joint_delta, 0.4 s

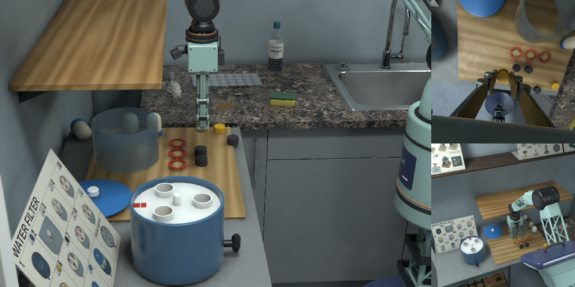R joints -5 35 103 -2 43 7, 783 64 190, 0 -2 -100, 0 -100 2, 37. Torso joints 216. Camera 837 1749 946, -5 -89 -45, -100 5 0

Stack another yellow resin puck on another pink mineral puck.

R431496457514549558485
